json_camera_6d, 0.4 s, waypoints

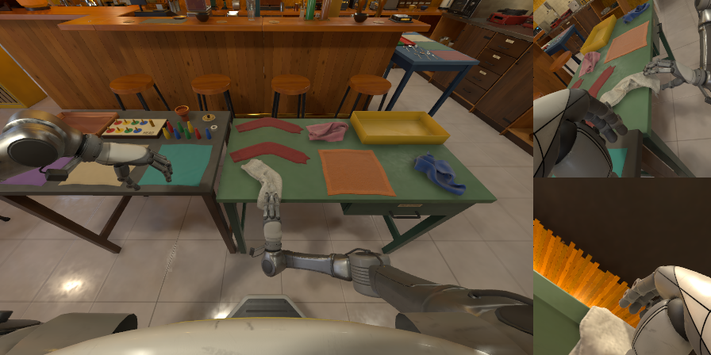R 9 106 734, 0 -76 65, 0 -65 -76, 91, tips 10 -3 134, 25 104 136, 6 105 135, -11 103 131. L -342 13 530, 0 64 77, -87 38 -32, 69, tips 12 -8 134, 25 -94 135, 7 -93 135, -11 -94 131. Base. Head 0 50. Camera 1415, 0 -64 -77
{"right": {"position": [0.009, 0.106, 0.734], "rotation": [-1.000, 0.002, -0.001, 0.000, -0.651, -0.759], "gripper": 0.091, "thumb": [0.010, -0.003, 0.134], "index": [0.025, 0.104, 0.136], "middle": [0.006, 0.105, 0.135], "ring": [-0.011, 0.103, 0.131]}, "left": {"position": [-0.342, 0.013, 0.530], "rotation": [0.497, 0.668, -0.553, -0.868, 0.380, -0.320], "gripper": 0.069, "thumb": [0.012, -0.008, 0.134], "index": [0.025, -0.094, 0.135], "middle": [0.007, -0.093, 0.135], "ring": [-0.011, -0.094, 0.131]}, "base": [0.000, 0.000, 0.000], "head": [-0.002, 0.871]}

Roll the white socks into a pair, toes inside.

{"right": {"position": [0.008, 0.106, 0.733], "rotation": [-1.000, 0.002, -0.002, 0.000, -0.650, -0.760], "gripper": 0.088, "thumb": [0.010, -0.002, 0.134], "index": [0.025, 0.101, 0.136], "middle": [0.006, 0.103, 0.135], "ring": [-0.012, 0.102, 0.131]}, "left": {"position": [-0.342, 0.013, 0.530], "rotation": [0.497, 0.668, -0.553, -0.868, 0.380, -0.320], "gripper": 0.069, "thumb": [0.011, -0.008, 0.134], "index": [0.025, -0.094, 0.135], "middle": [0.007, -0.093, 0.135], "ring": [-0.011, -0.095, 0.131]}, "base": [0.000, 0.000, 0.000], "head": [-0.001, 0.871]}
